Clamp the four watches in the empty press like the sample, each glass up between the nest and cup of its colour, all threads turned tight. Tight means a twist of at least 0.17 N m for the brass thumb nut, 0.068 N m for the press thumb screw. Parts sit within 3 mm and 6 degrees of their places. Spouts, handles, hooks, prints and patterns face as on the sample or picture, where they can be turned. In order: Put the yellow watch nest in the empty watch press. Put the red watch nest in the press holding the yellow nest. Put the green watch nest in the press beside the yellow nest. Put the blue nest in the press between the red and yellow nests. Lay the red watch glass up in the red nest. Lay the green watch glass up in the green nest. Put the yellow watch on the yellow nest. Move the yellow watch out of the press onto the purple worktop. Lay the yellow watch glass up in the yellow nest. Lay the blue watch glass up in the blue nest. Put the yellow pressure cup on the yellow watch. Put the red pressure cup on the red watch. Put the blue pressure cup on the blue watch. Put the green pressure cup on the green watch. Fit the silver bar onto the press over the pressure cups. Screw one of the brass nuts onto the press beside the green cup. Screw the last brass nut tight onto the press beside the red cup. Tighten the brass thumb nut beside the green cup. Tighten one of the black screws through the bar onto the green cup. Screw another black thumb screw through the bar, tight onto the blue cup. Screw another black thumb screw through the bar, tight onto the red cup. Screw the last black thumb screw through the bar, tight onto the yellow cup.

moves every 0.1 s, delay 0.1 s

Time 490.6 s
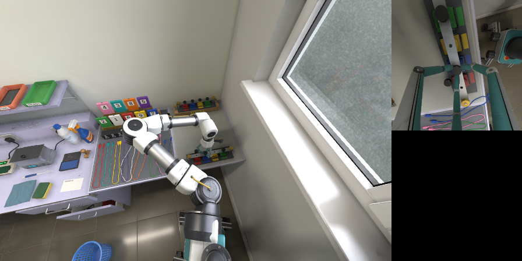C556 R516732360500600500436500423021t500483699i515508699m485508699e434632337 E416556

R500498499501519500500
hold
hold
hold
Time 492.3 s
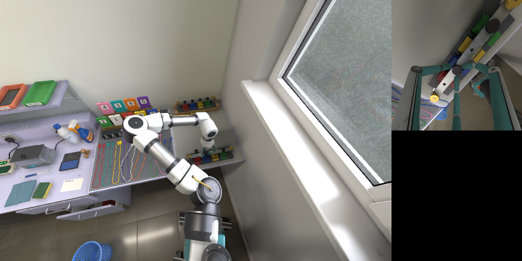C556 R516731360500600500551500414033t500477699i520511699m480511699e436627337 E416556

R501499499500422500500
R501499499500422500500
R501499499500422500500e506486501
R501499499500424500500t500501500i498499500m502499500
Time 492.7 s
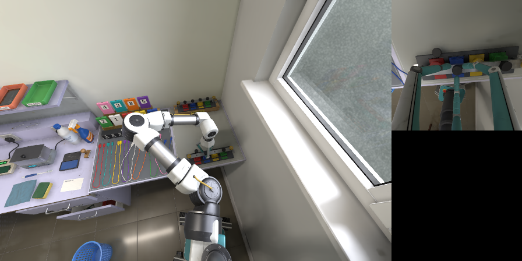C556 R517731360500600500598500481034t500477699i520512699m480512699e438623337 E416556

R501499499500434500500t500504500i496498500m504498500
R501499499500447500500
R501498499500467500500t500503500i496498500m504498500
R501498499500485500500t500503500i496498500m504498500
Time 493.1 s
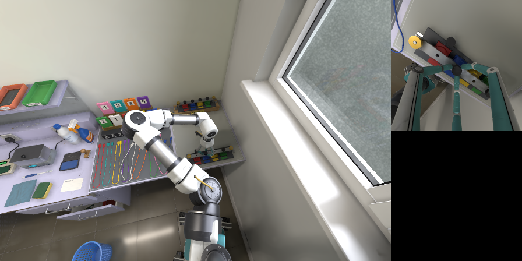C556 R516731361500600500591500542026t500481699i516510699m483509699e440619337 E416556

R501498499501506500500t500503501i500499500m500501500
R501499499501524500500t500503501
R501499499500545500500t500501500i496497499m504498499
R501499499500561500500t500505498i490495497m510494497e497513502
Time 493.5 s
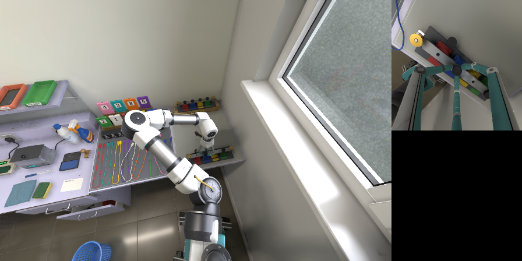C556 R516731361500600500597500526025t500483700i517509700m483510699e439620337 E416556

R501499499500572501500t500509496i484492495m515491495
R501499499501577500500t500510496i484492494
R501499499501580500500
R501499499500580500500
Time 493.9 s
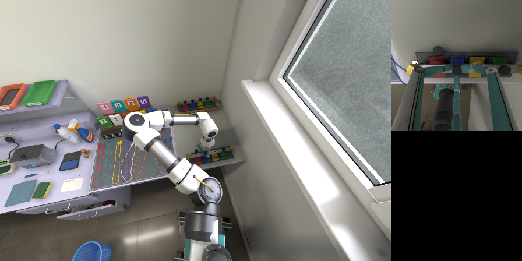C556 R517731361500600500586500450021t500483699i515509699m485508699e437624337 E416556

R501498499500580501500e495512502
R501498499500580501500m514493495
R501498499500580501500
R500498498500578500500
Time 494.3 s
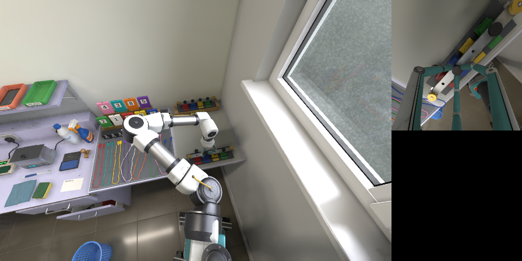C556 R517731361500600500518500402021t500483699i515509699m485508699e436628337 E416556

R500498498500568500500
R500498498500555500500e498507500
R501498499500536500500
R501498499
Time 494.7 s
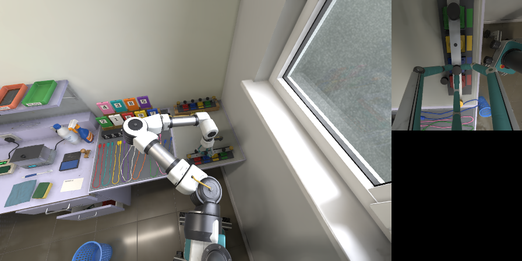C556 R517731360500600500455500411021t500483699i515508699m486508699e435631337 E416556

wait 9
Rt500505499i492497498m506497498
Rt500500499i500500501m500500501
Rt500499500i501500500m499500500
Rt500498500i501501500m499501500
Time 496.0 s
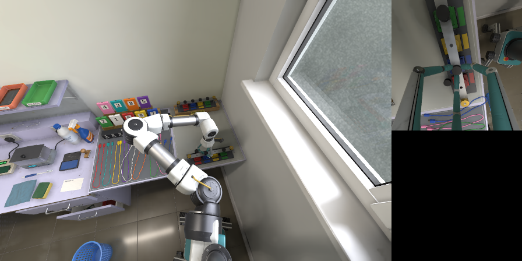C556 R517731360500600500449500414025t500481699i517509700m484509700e435631337 E416556

Rt500498500i501501499m498501499
Rt500498500i502502500m498502500
Rt500498500m498502500
Rt500498500i503502500m497502500
hold
Rt500499501
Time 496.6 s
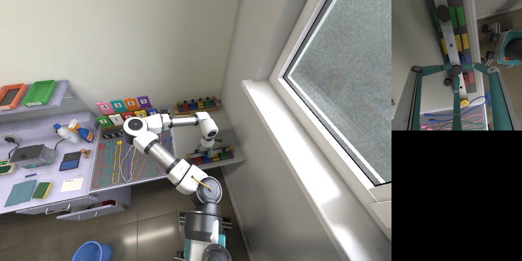C556 R517731360500600500449500414033t500478699i520511700m480512699e435631337 E416556

R501498499501494500500t500499501
R501498499501483500500
R501498499500466500500
R501499498500449500500
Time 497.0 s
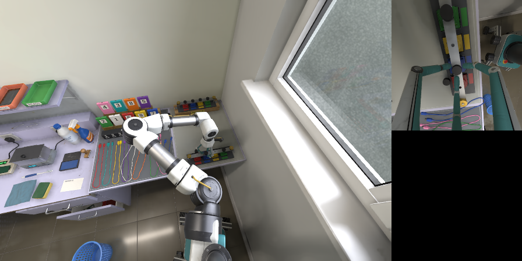C556 R517731361500600500462500407034t500477700i521512700m480512699e435630337 E416556

R501499499500436500500
R500499499500429500500e503490500
R500499499500426500500
R501499499500424500500
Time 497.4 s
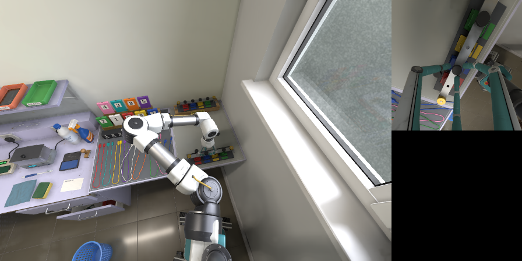C556 R517730361500600500532500405034t500477700i521512700m480512699e437627337 E416556

R501499498500424500500
R501499499500423500500
R501499499500424500500e505487501
R501499499500424500500
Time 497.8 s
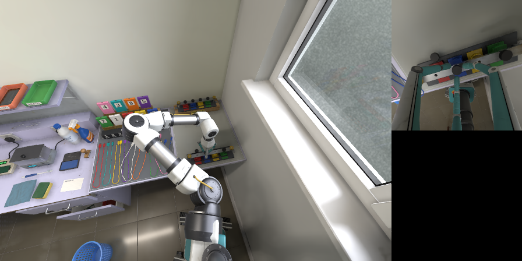C556 R517730360500600500591500459034t500477700i521512700m480512699e438623337 E416556

R501499499500430500500
R501499498500441500500
R500499499500457500500t500506500i495497500m504498500
R501498499500475500500
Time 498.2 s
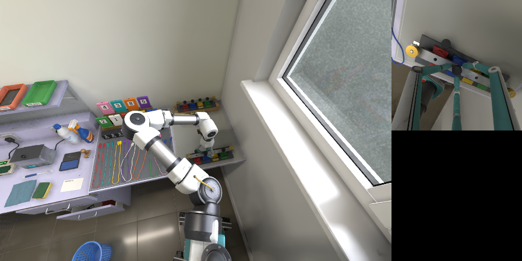C556 R516731361500600500597500525032t500478700i520511700m480511699e439620337 E416556

R501499499500488500500t500506500m504498500
Rt500506500i495497500m504498500
Rt500501500i495497500m504498500
Rt500505498i495497498m504497498
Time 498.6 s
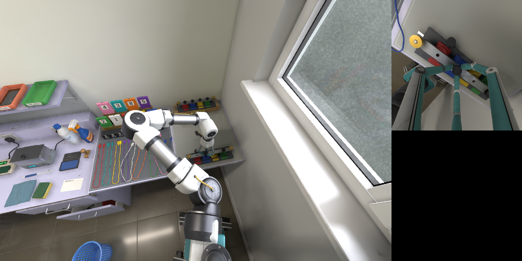C556 R516731361500600500594500535023t500483700i516509700m484509699e439620337 E416556

Rt500512496i486492494m514492495
Rt500519493i477487490m522487491
Rt500520492i476486489m524486490
hold
Ri476486489
hold
Rt500518494
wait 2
R502498499500518500500
R502498499500537500500e499506502
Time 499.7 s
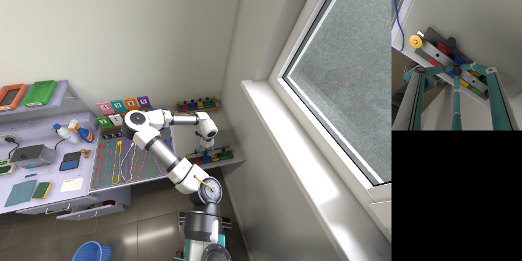C556 R516731361500600500595500532020t500485699i515508699m485509699e439620337 E416556

R501498499500552500500
R501498498501558500500
R501498498501560500500i475488490
R501498499501558500500
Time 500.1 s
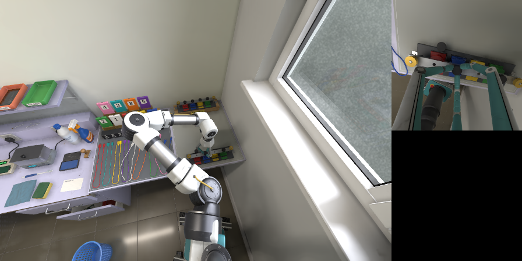C556 R517731360500600500597500475020t500485699i516506699m487510699e438623337 E416556

R501498499500544501500i473491489m520484490
hold
Ri471493489m519481490
Ri470495489m517480490
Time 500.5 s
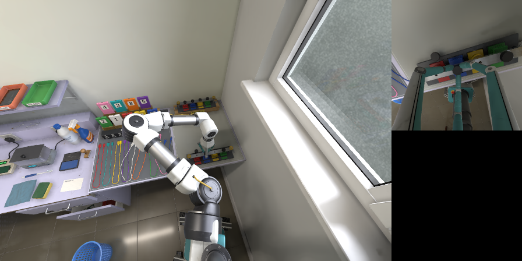C556 R516731360500600500581500441021t500485699i518504699m489512698e437625337 E416556

Ri469496489m516479491
hold
Rt500514495i477497492m514486493
Rt500505499i492499498m504494498
Rt500499500i501500500m499500500
R502498499t500499500i501500500m499500500
Rt500498500i501501500m498501500
Rt500498500i501501500m498501500
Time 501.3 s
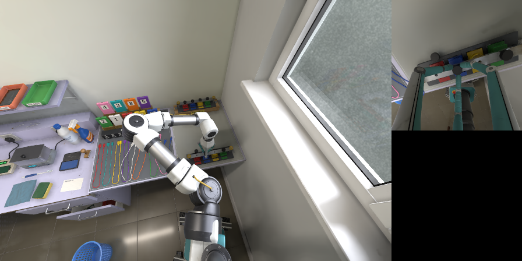C556 R516731360500600500581500441025t500482699i520505700m487513699e437625337 E416556

Rt500495500i503503500m495501500
Ri502504500m495499500
Ri500504500m495498501
Rt500499500i499503500
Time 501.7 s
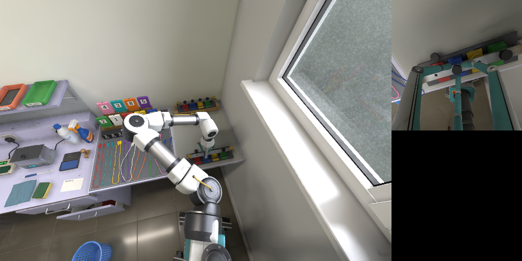C556 R517731360500600500580500441033t500477699i522509700m482513699e437625337 E416556

Ri499502500
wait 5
R501500499
hold
hold
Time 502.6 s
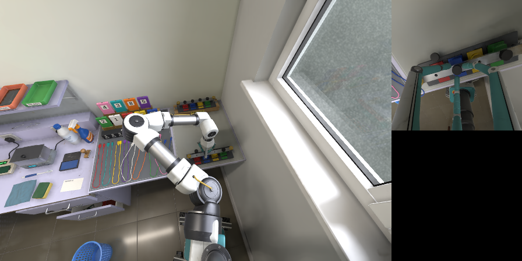C556 R517731361500600500580500441034t500477699i520511700m480512700e437625337 E416556

hold
hold
R500494499500494500500t500499500i501501500m499500500
R499490499500486500500
R497485501500468500500
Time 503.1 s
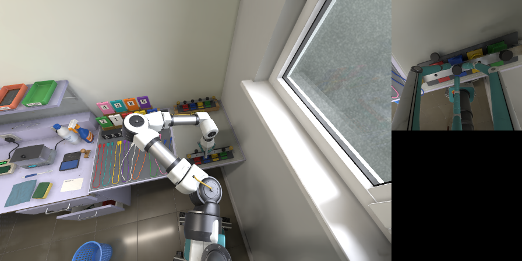C556 R516730360500600500583500445035t500476699i521512700m480512700e437624337 E416556

R495484502501452500500e499484490
R492487504501438500500e500482489
R490492505500431500500e502481490
R488496506500428500500e501482490
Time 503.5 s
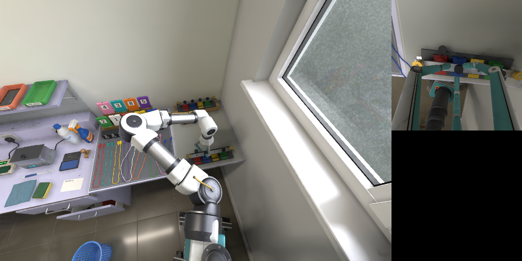C556 R514726362500600500600500499036t500476699i521512700m479512700e437619333 E416556

R488498506500427499500e502483490
R488498506500426500500
R488498505500426500500
R488499506500426500500
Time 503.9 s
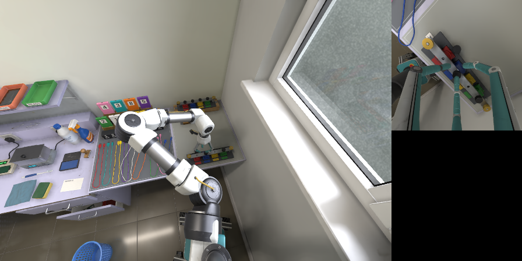C556 R510726364500600500571500570036t500476699i521512700m479512700e438613330 E416556

R487499506500426500500e508480493
R488499506501426500500e510478494
R487499506500426500500e512476494
R488498506500426500500
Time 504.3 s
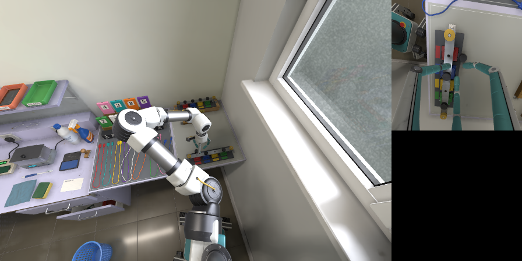C556 R506726366500600500499500600036t500476699i521512700m479512700e441606327 E416556

R488499506500426500500
R488502505500427500500
R489507505500429500500e520480504
R492514504500439500500e520486511
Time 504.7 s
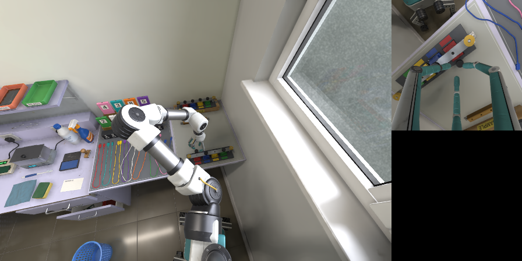C556 R502727368500600500428500570036t500476699i521512700m479512700e445598326 E416556

R495519502500453500500
R498519501500471500500
R499514500501485500500
R500508499
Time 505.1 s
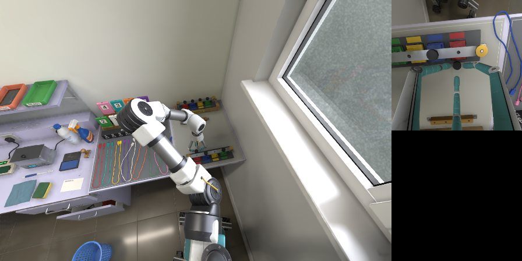C556 R501733369500600500406500535036t500476699i521512700m479512700e450596330 E416556

hold
hold
R501499498500500500500
hold
R501499499
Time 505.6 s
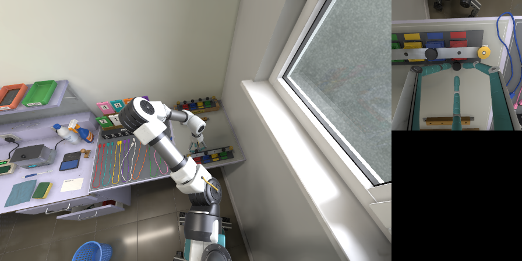C556 R500734369500600500406500534036t500476699i521512700m479512700e451596330 E416556

R501500499
R501504499
R501509499
R501514499
R501516499
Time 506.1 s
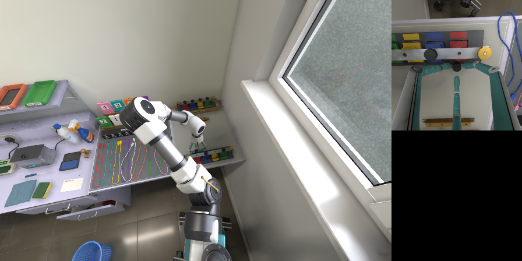C556 R501736369500600500406500534036t500476699i521512700m479512700e451598332 E416556

R500514499
R500511499
hold
hold
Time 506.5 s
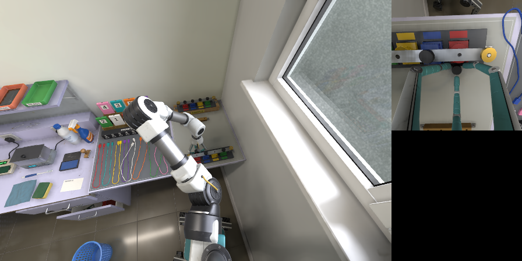C556 R500741369500600500406500534036t500476699i521512700m479512700e452599335 E416556

R501500499
Rt500503500i497498500m503498500
Rt500505500i495497500m505497500
Rt500505500
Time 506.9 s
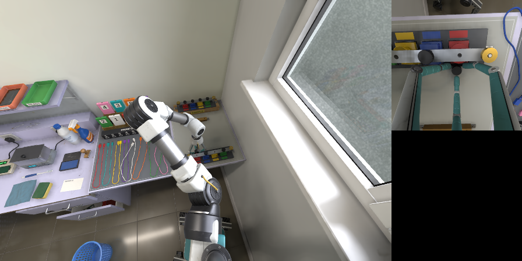C556 R500741369500600500406500534030t500479699i519511700m482511700e452600335 E416556

Rt500505500i495497500m505497500
Rt500505500i495497500m505497500
Rt500501500i498499500m501499500
Rt500504498i493496497m506496497
Rt500508497i488493495m512493495
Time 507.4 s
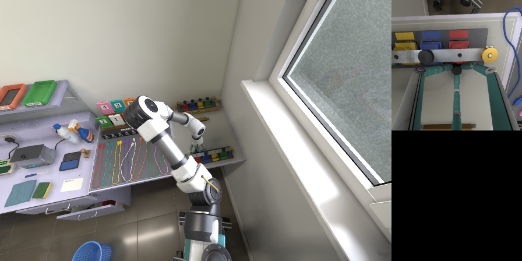C556 R500741369500600500406500534024t500482700i516509700m484509700e452600336 E416556

hold
Ri490494496m511494496
hold
hold
R501493499
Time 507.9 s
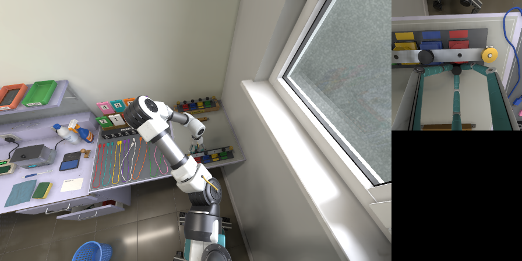C556 R500741369500600500406500534022t500482699i515508699m485508699e452600335 E416556

R501485498500498500500
R501469495500493500500
R501456490500484500500e499475470
R501454480500469500500e507465464
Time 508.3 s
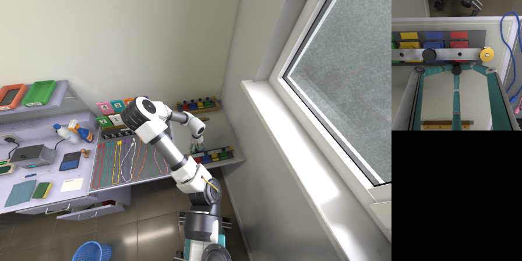C556 R500734368500600500404500528022t500482699i515508699m485508699e451596330 E416556

R502462471500456500500e516461466
R502477469500451500500e522466475
R502491472500454500500e524474487
R501500480500467500500e519485497
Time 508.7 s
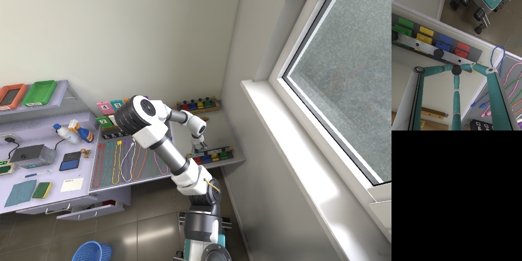C556 R501725360500600500402500481022t500482699i515508699m485508699e457583321 E416556

R501504489499481500500e512494504
Re505500506
hold
R501500499500499500500
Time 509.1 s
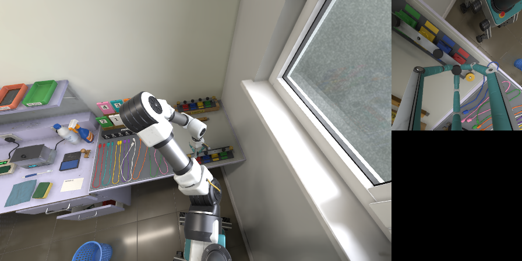C556 R501726357500600499406500465022t500482699i515508699m485508699e461581321 E416556

hold
hold
hold
R501502498
R501505498
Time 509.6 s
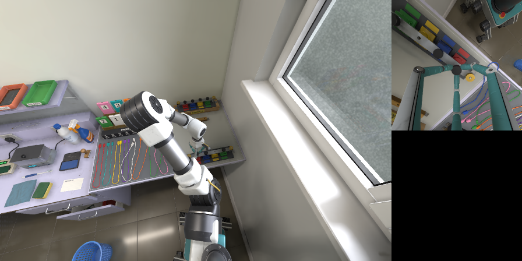C556 R501726357500600500407500464022t500482699i515508699m485508699e461581321 E416556

R500506498
R500505499
R500503499501500500500
R501502499i491493497m510495497
